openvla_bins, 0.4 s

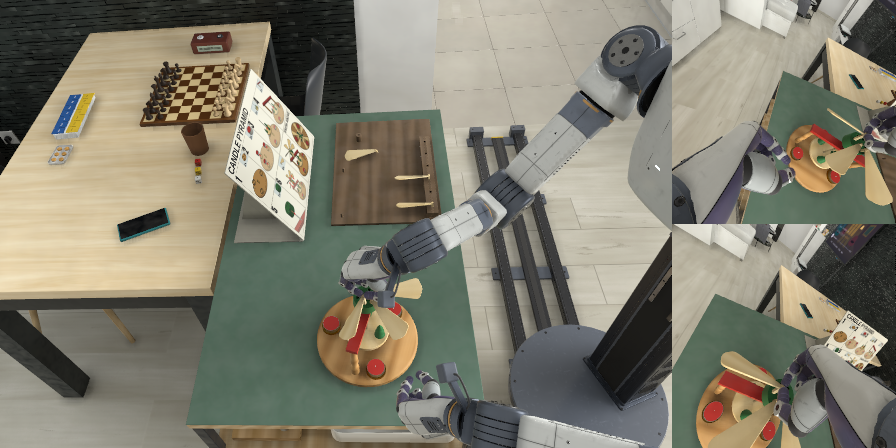R 55 142 1015, 10 64 76, -90 -27 35, 0, tips 18 38 106, 19 54 108, 7 45 64, -10 42 57, -22 41 52. L 141 277 917, 5 -27 96, 83 -53 -19, 0, tips 15 -37 124, 16 -57 126, 6 -44 74, -10 -40 66, -22 -39 59. Base. Camera 1084, -9 -64 -77

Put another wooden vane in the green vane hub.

129 127 129 132 108 145 0 128 128 128 128 128 128 128 128 128 128 128 128 128 128 128 128 128 128 128 128 128 0 128 128 128 128 128 128 128 128 128 128 128 128 128 128 128 128 128 128
